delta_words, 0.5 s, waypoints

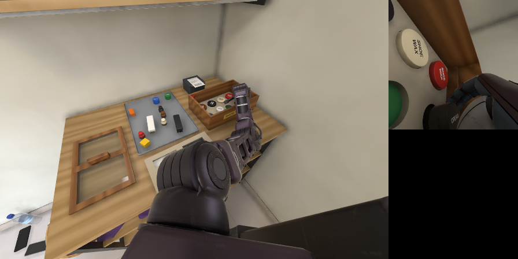R 273 478 664, 45 87 21, -9 -18 98, 36, tips 12 12 105, 20 60 106, 5 61 105, -8 36 47, -18 35 43. Base. Head -83 49. Camera 525, 0 75 66, 100 0 0

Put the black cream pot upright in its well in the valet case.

R left 3 down 8 near 1 tipaway 2 tipright 1 close 14t500501500i500500500m500500500r500499501l500500500 B500500500
